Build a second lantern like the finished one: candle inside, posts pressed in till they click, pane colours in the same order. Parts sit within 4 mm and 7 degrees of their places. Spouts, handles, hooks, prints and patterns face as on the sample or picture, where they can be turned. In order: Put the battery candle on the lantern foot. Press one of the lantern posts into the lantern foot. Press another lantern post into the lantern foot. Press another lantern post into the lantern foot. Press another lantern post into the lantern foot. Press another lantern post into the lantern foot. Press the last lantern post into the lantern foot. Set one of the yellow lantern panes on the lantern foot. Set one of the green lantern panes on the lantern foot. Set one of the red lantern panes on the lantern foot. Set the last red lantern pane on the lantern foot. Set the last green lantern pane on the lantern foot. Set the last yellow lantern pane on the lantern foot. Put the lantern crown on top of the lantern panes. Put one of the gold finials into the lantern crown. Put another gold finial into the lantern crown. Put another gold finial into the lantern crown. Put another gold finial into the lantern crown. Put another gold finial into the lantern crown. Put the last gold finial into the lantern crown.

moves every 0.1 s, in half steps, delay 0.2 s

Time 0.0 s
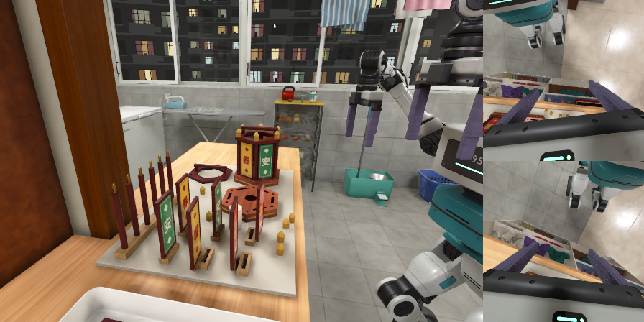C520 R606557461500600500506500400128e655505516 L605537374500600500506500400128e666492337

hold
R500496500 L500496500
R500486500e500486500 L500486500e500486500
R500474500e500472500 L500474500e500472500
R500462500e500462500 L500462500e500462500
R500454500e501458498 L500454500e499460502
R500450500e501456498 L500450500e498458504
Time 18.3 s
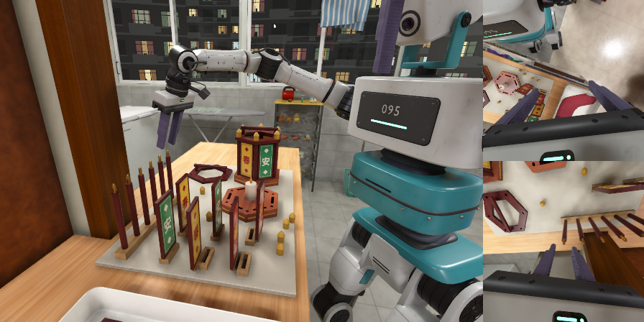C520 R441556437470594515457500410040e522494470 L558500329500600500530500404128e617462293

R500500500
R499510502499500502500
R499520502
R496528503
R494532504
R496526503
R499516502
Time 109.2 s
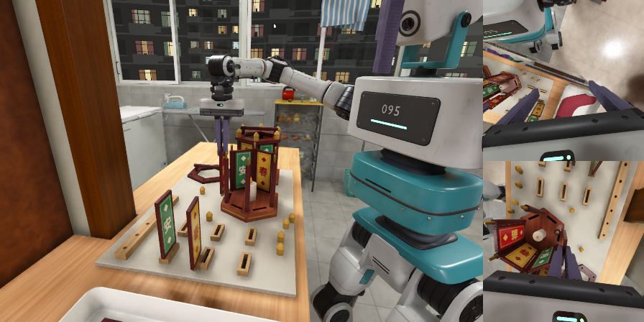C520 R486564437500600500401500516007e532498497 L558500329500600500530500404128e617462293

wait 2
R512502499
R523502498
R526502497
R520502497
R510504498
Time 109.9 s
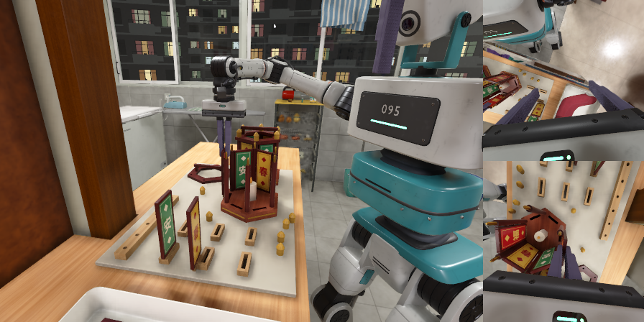C520 R489564437500600500401500516007e533498498 L558500329500600500530500404128e617462293

R504506500
R502510501
R500512500
R500514500
R500514500
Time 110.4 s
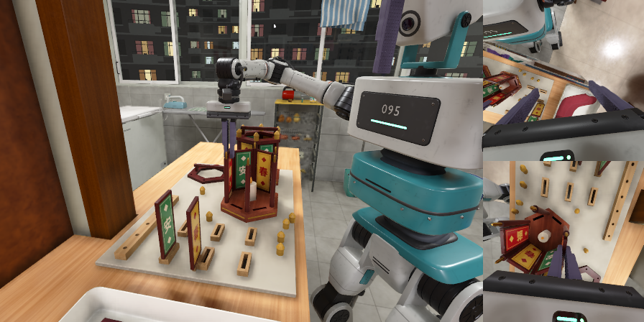C520 R492566437500600500401500516007e533499499 L558500329500600500530500404128e617462293

R500514500
R500512500
hold
hold
R500502500500500500517
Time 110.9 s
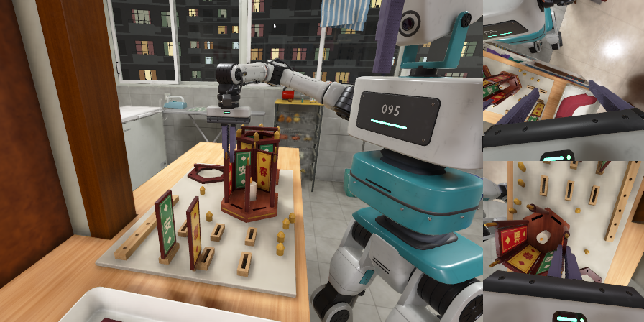C520 R491569437500600500401500516007e533500499 L558500329500600500530500404128e617462293

hold
hold
hold
hold
hold
R500496500
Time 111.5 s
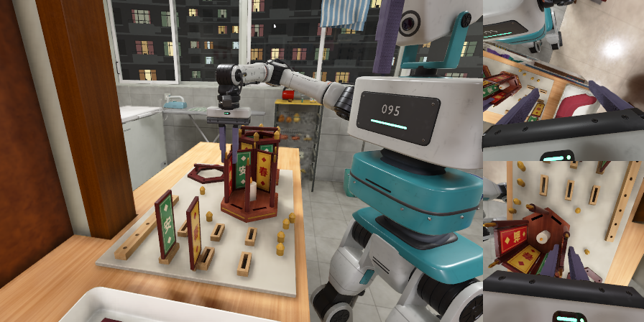C520 R491570437500600500401500516024e533500499 L558500329500600500530500404128e617462293

R500484500e502488496
R499466497e505482496
R498440490496500500500e506478496
R493422478490502502514
R488428453487502503500
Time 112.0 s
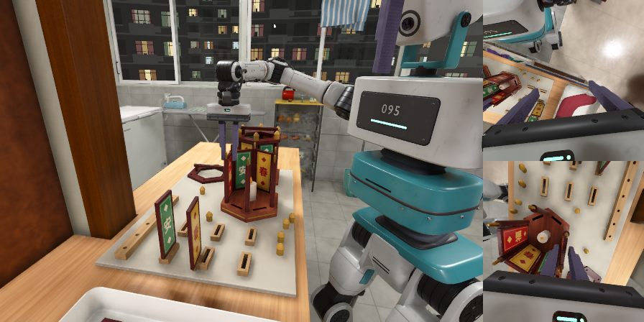C520 R491566436500600500401500516024e533498499 L558500329500600500530500404128e617462293

R481450427487500503500
R475476409487500503500
R471496398485500503500
R467508398485500503500e471498438
R460514399485502503500e471502434
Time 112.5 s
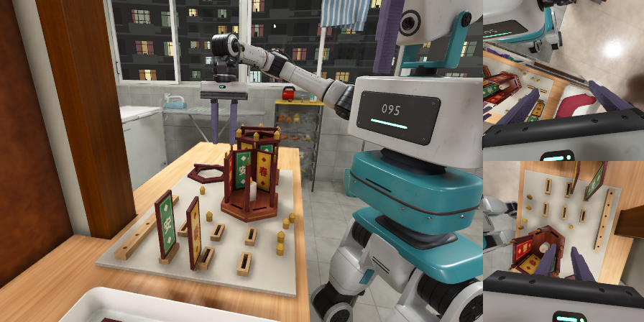C520 R487551419498599488401500517038e529493487 L558500329500600500530500404128e617462293

R451514403485502503500e471510434
R444514407483500503500e472516432
R437514412482500504500
R433514416484502505500
R433516421487502504500
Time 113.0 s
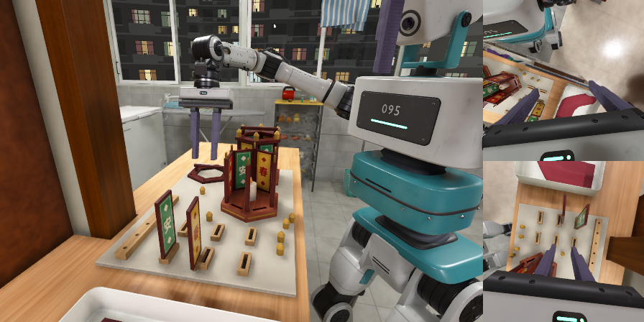C520 R474554392496596474402501518038e521496468 L558500329499600500530500404128e617462293

R434518426487500504500
R445524441487500504500
R460528455489502504500
R477524475494502504500
R490518488496500503500
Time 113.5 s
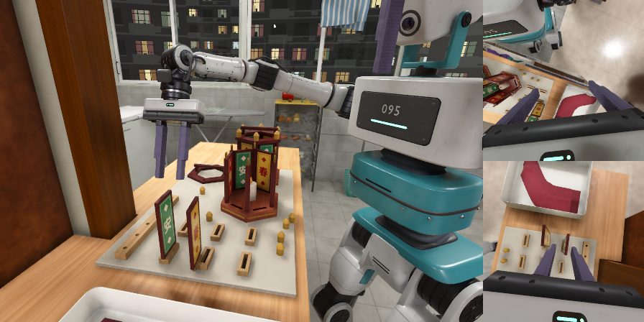C520 R459558374494593463402501518038e517503451 L558500329499600500530500404128e617462293

R496510495
R498504499
hold
hold
hold
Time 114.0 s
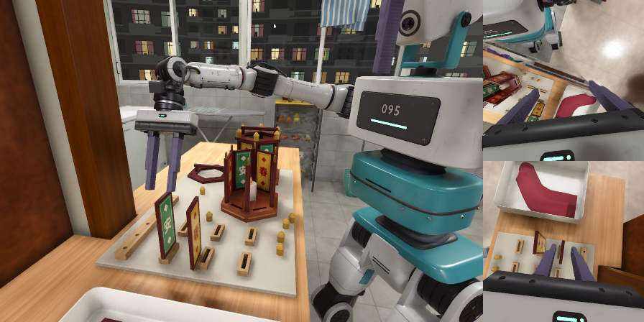C520 R456563370493591460402500518038e517506447 L558500329500600500530500404128e617462293

R501512498
R500526496
R501538494
R500542491
R499534493
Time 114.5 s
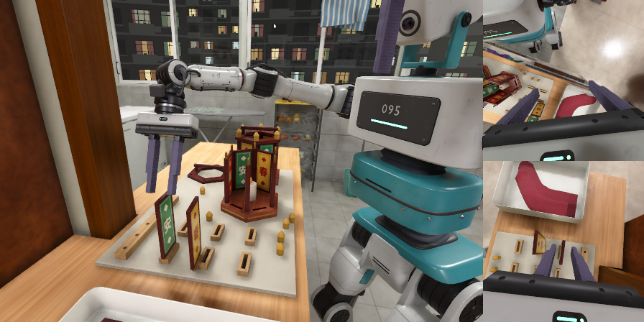C520 R456565370492591460402500519038e517508447 L558500329500600500530500404128e617462293

R498520495
hold
R501502498
R500500500500500500462
R500500500
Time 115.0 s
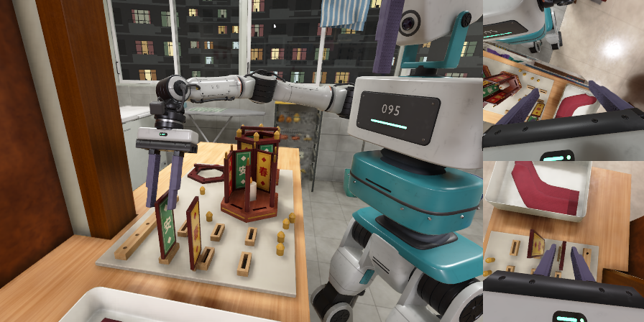C520 R456572368492591460402500518038e516511446 L558500329500600500530500404128e617462293

hold
hold
hold
hold
hold
hold
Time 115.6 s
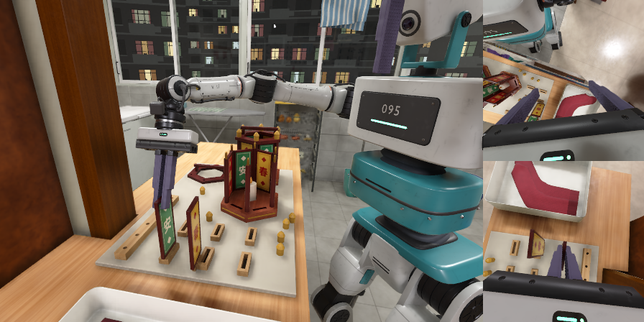C520 R456573368493591460402500518007e516511446 L558500329500600500530500404128e617462293

R500498500
R500486500
R502470501
R509462505500488500500
R520464510500474500500
R529472517500466500500
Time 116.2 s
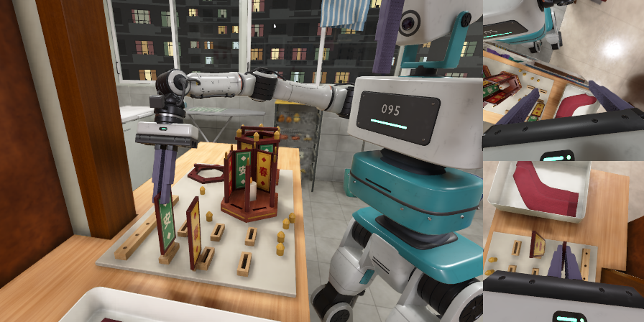C520 R457567369494591460401500515007e516509446 L558500329500600500530500404128e617462293

R538480522500464500500
R544486524500464500500
R545490527501462498500
R543494526501462498500
R543498526501462498500
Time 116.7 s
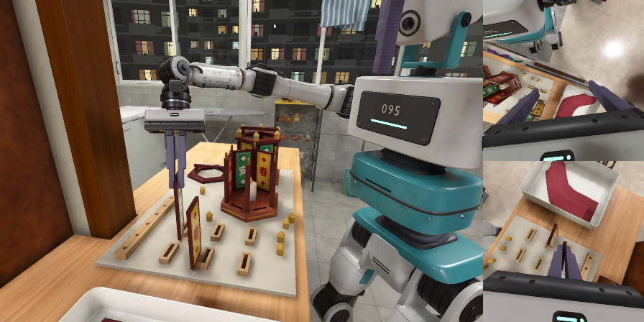C520 R466562374505591460401499486007e516507452 L558500329500600500530500404128e617462293

R545498527501462498500e503496521
R545496527501464498500
R545496527500464500500
R544496529500462500500
R544496529501462498500
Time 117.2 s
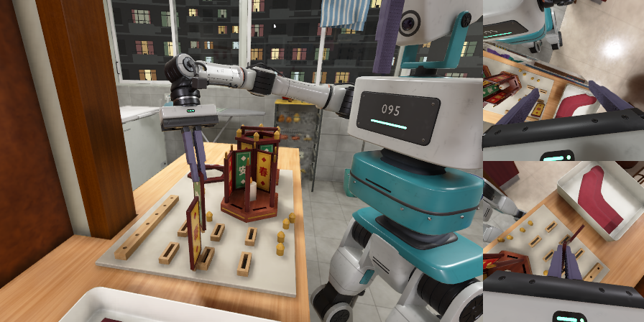C520 R478561381519592465412500452007e516507458 L558500329500600500530500404128e617462293

R542496528501464498500
R542498528501464498500
R544496529501462498500
R544496529500462500500
R542496528500462500500
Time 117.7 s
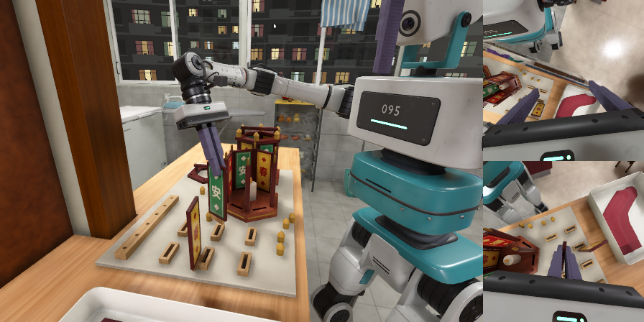C520 R489560389530592473434500425007e517507463 L558500329500600500530500404128e617462293

R541496530501464498500
R541496530501464498500
R541496530500462500500e504492513
R541496530500462500500
R541496530501464498500
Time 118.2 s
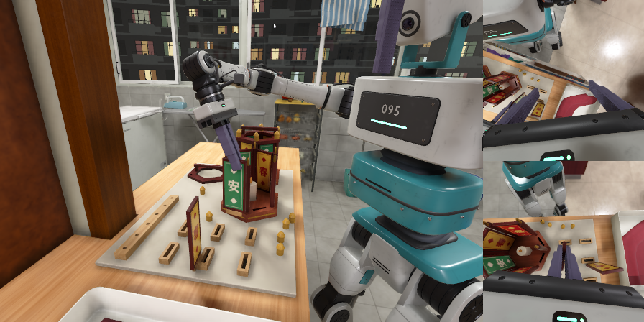C520 R502559398538592487468500405007e518507468 L558500329500600500530500404128e617462293

R541498530501464498500
R540498532501462498500
R538498531500462500500
R539500529500464500500
R539504529501464498500e504488509
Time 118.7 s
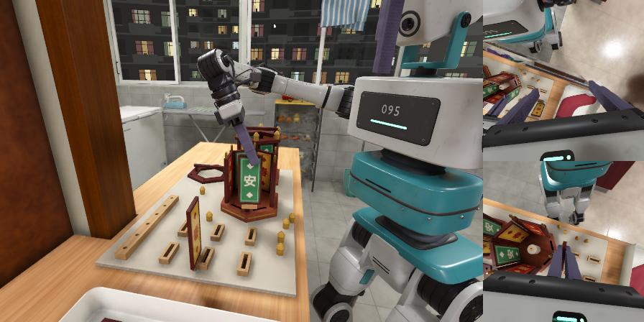C520 R512558405540592500499500400007e518506471 L558500329500600500530500404128e617462293

R536514527501462498500e506478505
R528520523500466500500
R517522515500476500500
R506520505500488500500
R500514500
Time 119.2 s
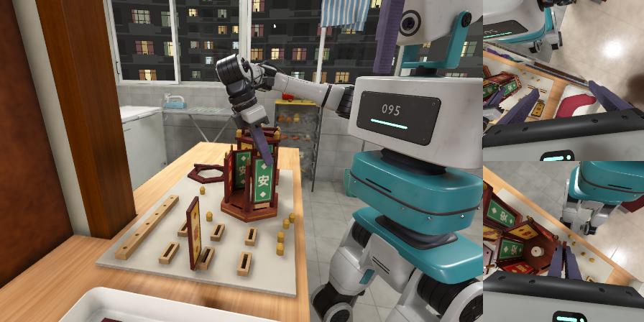C520 R521562412538592513533500406007e519505474 L558500329500600500530500404128e617462293

R500508500
hold
hold
hold
R495500511
R490500520
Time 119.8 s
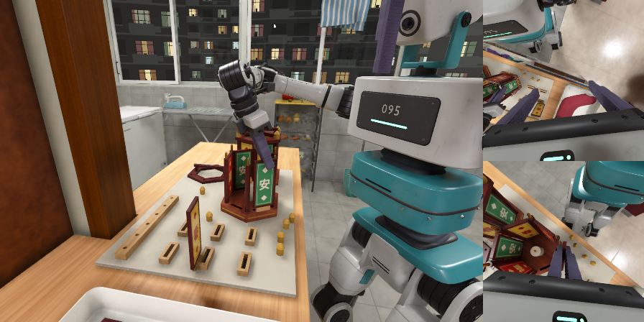C520 R522564412538592514535500406007e519506474 L558500329500600500530500404128e617462293

R491500522
R493500519
R495502511
R498506504
R500510500
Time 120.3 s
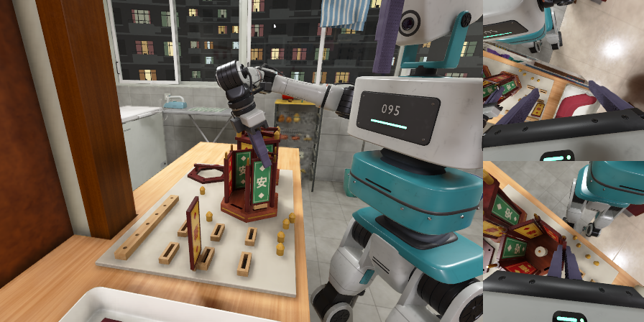C520 R520564417538592514535500406007e520506478 L558500329500600500530500404128e617462293

R500512500
R500514500
R500514500
R500514500
R500512500
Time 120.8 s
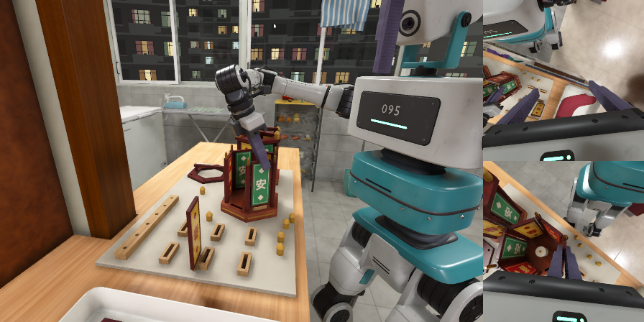C520 R519567417538592514535500406007e520508478 L558500329500600500530500404128e617462293

hold
hold
R500500500500500500517
hold
hold
hold
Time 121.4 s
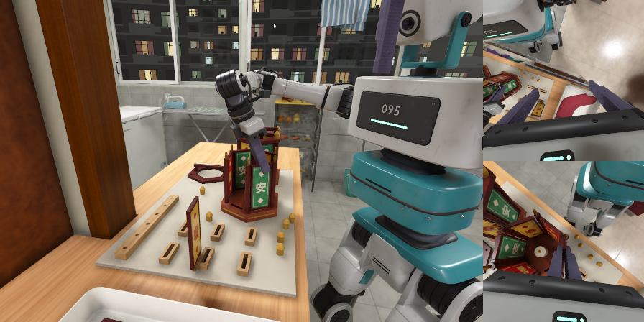C520 R519569417538592514535500406007e520509478 L558500329500600500530500404128e617462293

hold
hold
R498498499
R496484498
R496470498500502500500
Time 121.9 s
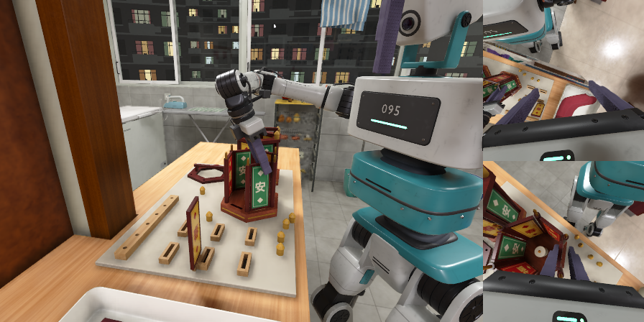C520 R519569417538592514535500406024e520509478 L558500329500600500530500404128e617462293

R494458495502514501500
R493454492504526502514e507470499
R488452487503534504500
R486454484503536504500
R481460479503538504500
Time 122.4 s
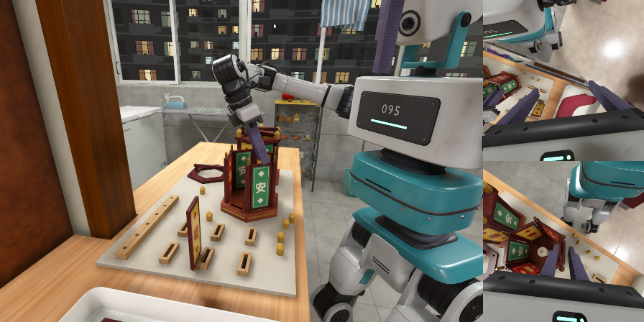C520 R517558415538592509519502402024e521503478 L558500329500600500530500404128e617462293

R476464472503538504500
R472470466503538504500
R472476463503538504500
R470486462503538504500
R466492460503536504500
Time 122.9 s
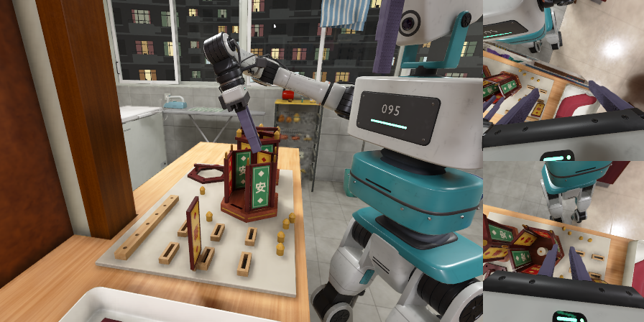C520 R512549408537593499486504401038e521499475 L558500329500600500530500404128e617462293

R465496458502536505500
R468500457502538505500e499486475
R467504459502538505500
R467506459502538505500
R467510459503538504500
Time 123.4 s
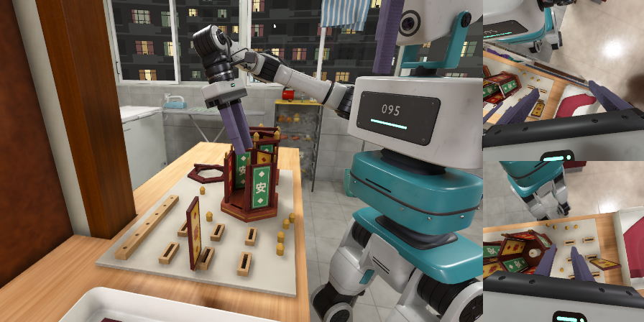C520 R503548397532594489452506412038e521496468 L558500329500600500530500404128e617462293

R466510460503538504500
R467512459502538505500
R467512459502538505500
R466512460503538504500
R466512460503536504500
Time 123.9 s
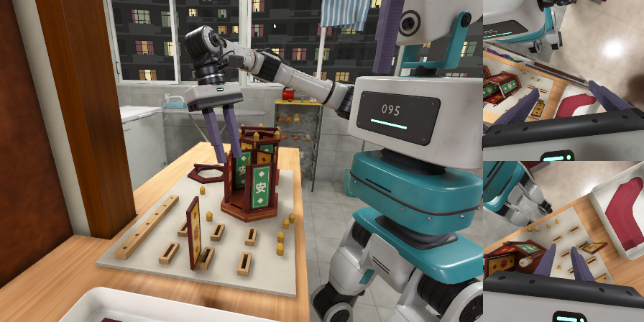C520 R493551385522596481422506438038e520496459 L558500329500600500530500404128e617462293

R466512460502536505500
R466512460502538505500
R466512460502538505500
R466514460502538505500
R467516463503538504500
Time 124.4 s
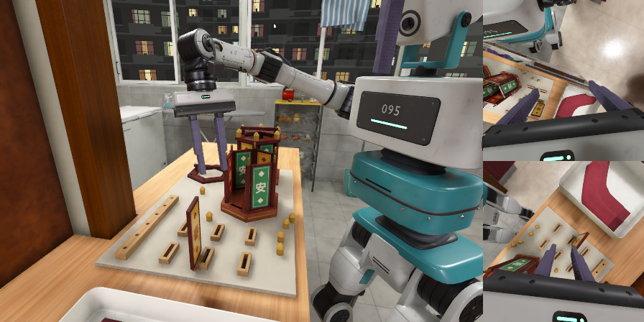C520 R484554374511597478405504469038e520496450 L558500329500600500530500404128e617462293

R469518464503538504500
R471524465502536505500
R472528470502534505500e506500465
R481526479503526504500e507500477
R492520489501516503500e501504494
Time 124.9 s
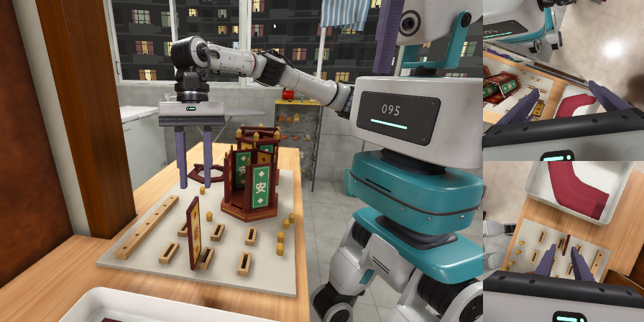C520 R476559365501598479400501500038e520498441 L558500329500600500530500404128e617462293

R497512496499508502500
hold
hold
hold
hold
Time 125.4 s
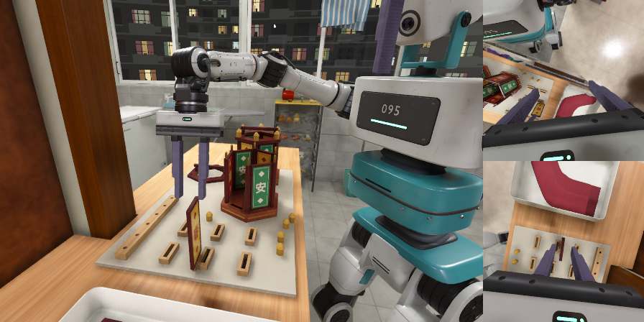C520 R474563363498598479401500511038e521498438 L558500329500600500530500404128e617462293

R503512499
R503526499
R502538496
R500542496
R500534496
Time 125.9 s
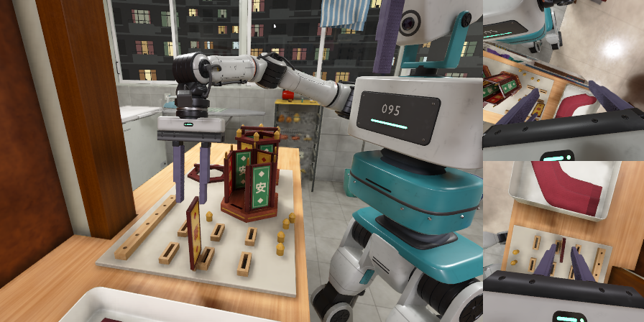C520 R475567363498598479401500511038e520499438 L558500329500600500530500404128e617462293

R501522498
hold
R500502500
hold
R500500500500500500462
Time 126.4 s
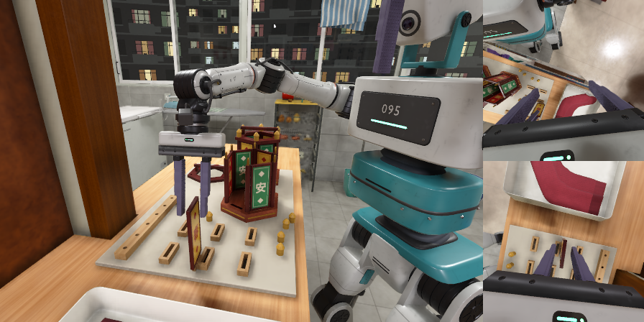C520 R475573362498598479401500511038e519502438 L558500329500600500530500404128e617462293

hold
hold
hold
hold
hold
R500490500
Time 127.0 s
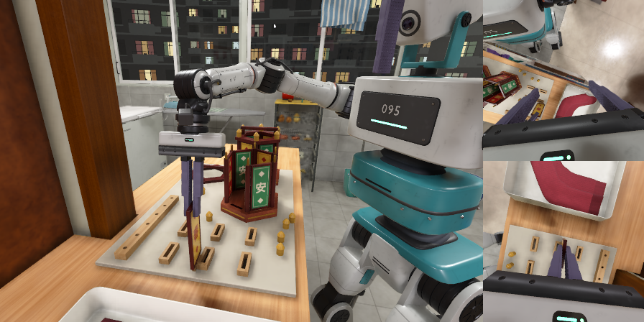C520 R475573362498598479401500511007e519502438 L558500329500600500530500404128e617462293

R500474500
R504458506500492500500
R511446522500478500500
R517448542500468500500
R523460561501464498500
R531476572501462498500
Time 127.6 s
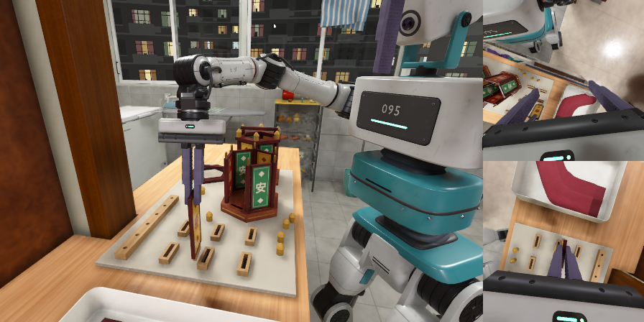C520 R476565364499598479400500504007e520499440 L558500329500600500530500404128e617462293

R532484574501460498500
R533490577501460498500
R533494577501462498500e508494572
R532498579503462499500
R530500578503462499500
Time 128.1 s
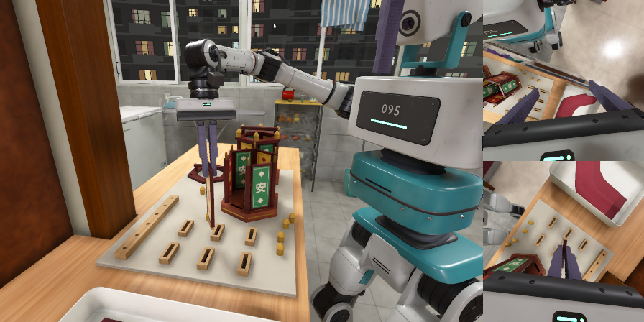C520 R484558385507598480406499465007e521495464 L558500329500600500530500404128e617462293

R531500576501462498500
R531502576501462498500
R528510573501464498500
R526522563501466498500
R519528543501474498500
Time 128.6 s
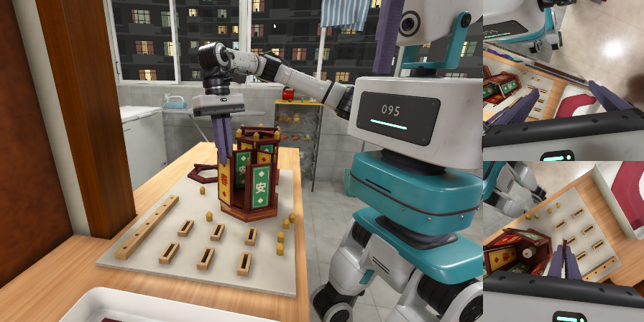C520 R493558406513598484425500434007e524497482 L558500329500600500530500404128e617462293

R508526520500486500500
R502518505
R500510500
hold
hold
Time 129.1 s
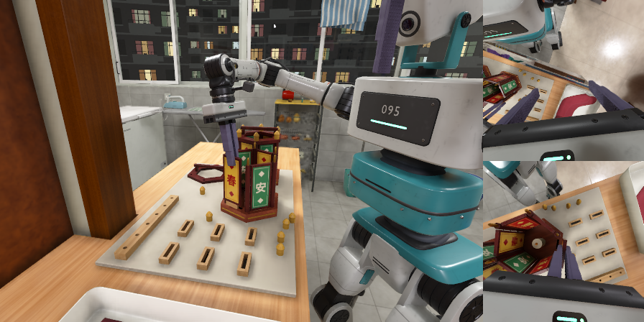C520 R496564414516598487436500423007e525501487 L558500329500600500530500404128e617462293

hold
R507502508e505494507
R515502519
R516502522
R514502516501498498500
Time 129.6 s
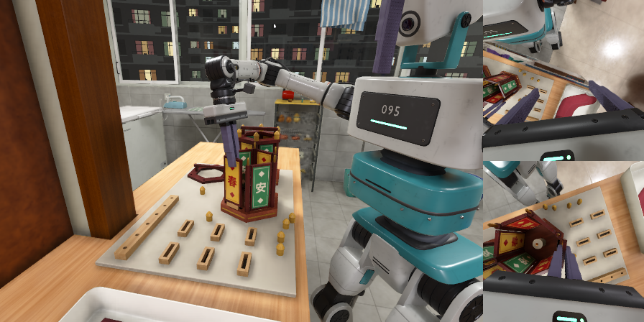C520 R497565415516598487436500423007e526500487 L558500329500600500530500404128e617462293

R507504508
R501506503
R500508500
R500510500
R500514500
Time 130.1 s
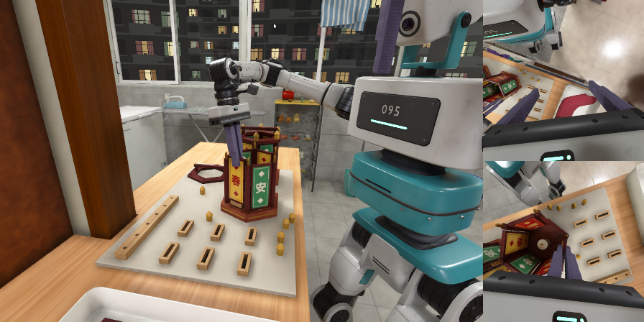C520 R499566418517598487437500422007e527501491 L558500329500600500530500404128e617462293

R500516500
R500514500
R500512500
hold
hold
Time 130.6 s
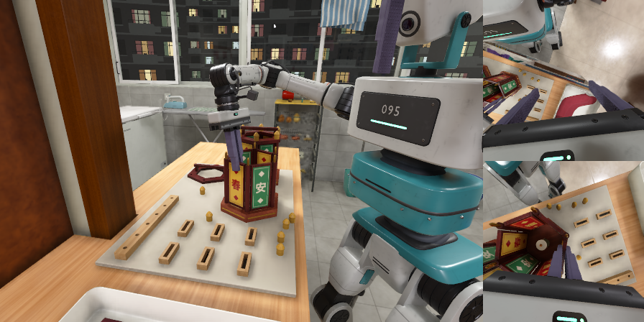C520 R499569418516598487437500423007e527503491 L558500329500600500530500404128e617462293

R500502500500500500517
hold
hold
hold
hold
hold
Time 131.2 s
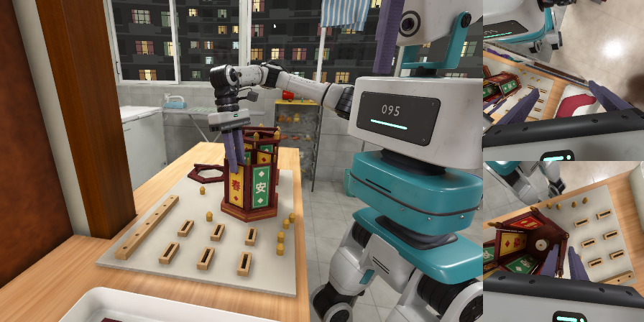C520 R499570418516598487437500423024e527503491 L558500329500600500530500404128e617462293

R500498500
R499484502
R498464504
R493438510501496503500
R486418522502490505517
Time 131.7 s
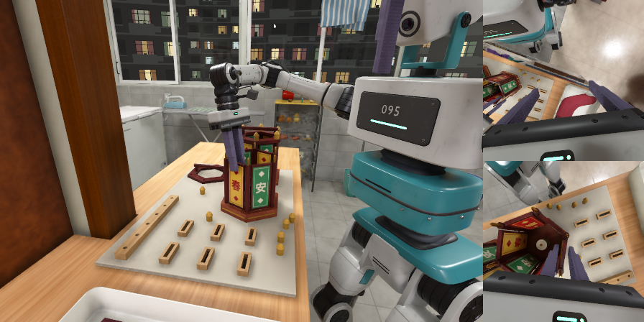C520 R499566418516598487437500423024e527502491 L558500329500600500530500404128e617462293

R478424547502488505500e517472511
R471446570503488504500
R466476588504488505500
R462502597504486506500
R461522599504486506500
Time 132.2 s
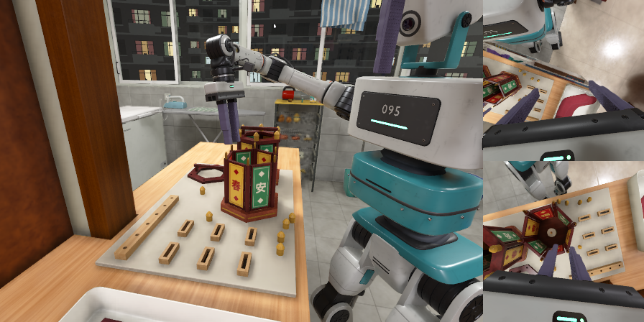C520 R494550430514599490444499417040e531497494 L558500329499600500530500404128e617462293

R464534598504486505500e519522537
R464538596504486505500e519518532
R463538595504488506500
R463538595504488506500
R463538595504486506500
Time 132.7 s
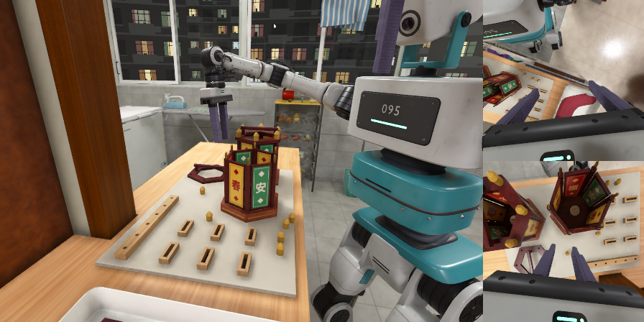C520 R483557457510599494456499410041e536503504 L558500329499600500530500404128e617462293

R464540594504486506500
R465542592504486506500
R465548590504486506500
R467556587504486506500
R470566577504488506500e505514507
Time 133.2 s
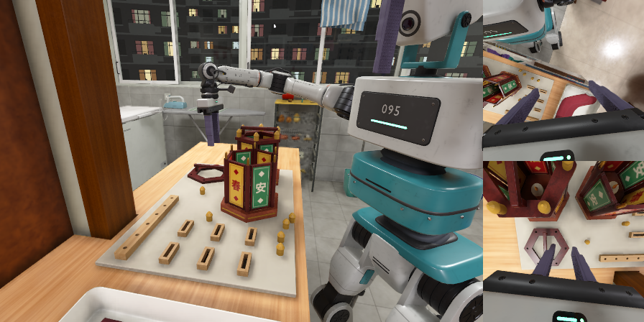C520 R474568483505600497467499405041e540509510 L558500329499600500530500404128e617462293

R475572563504488506500
R482568540504490505500
R491562522503492504500
R495544511501494503500
R498526504
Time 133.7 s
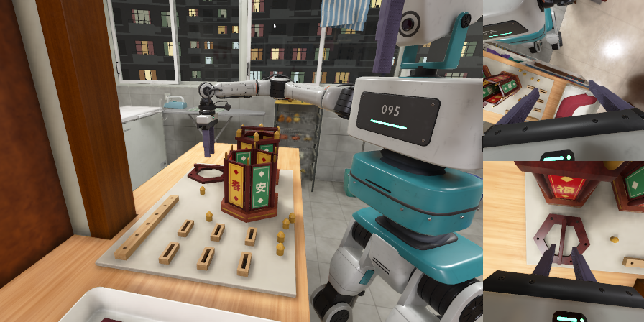C520 R467588500501600500479500402041e540515512 L558500329500600500530500404128e617462293

R498510499
hold
R500500500
hold
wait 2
R503510499
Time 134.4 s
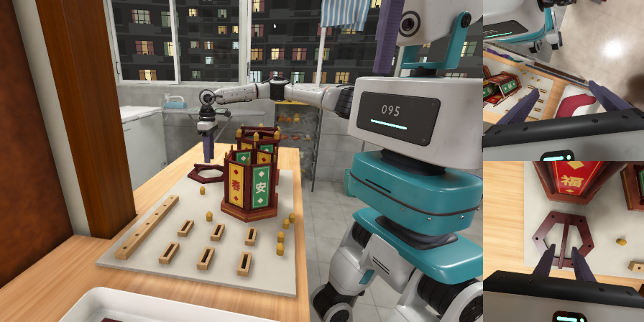C520 R467592500501600500480500402041e540517512 L558500329500600500530500404128e617462293

R503522499
R502532501
R502536501
R501530498
R501518498
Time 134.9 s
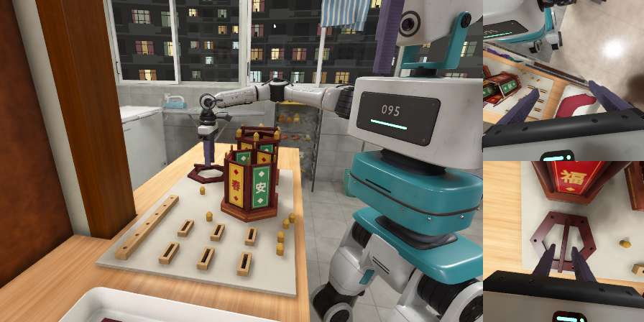C520 R467598500501600500480500402041e540518512 L558500329500600500530500404128e617462293

R500508500501500503500
hold
hold
R500500500500500500460
hold
